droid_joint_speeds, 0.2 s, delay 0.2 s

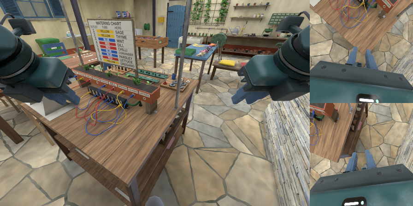R joints 128 63 -88 132 100 -95 69, 370 -222 413, 49 0 -87, 0 -100 1, 25. L joints 132 62 -93 133 -81 92 -110, 371 218 410, 51 0 -86, -1 -100 0, 25. Torso joints 485. Base. Head 0 35. Camera 117 0 579, 82 0 -58, 0 -100 0

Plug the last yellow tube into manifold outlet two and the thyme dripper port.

[-0.01, 0.00, 0.00, -0.01, -0.01, 0.00, -0.01, 0.77, -0.01, -0.01, 0.00, -0.01, -0.01, 0.00, 0.00, 0.77, 0.000, 0.061, -0.087, 0.11, 0.00, 0.00]
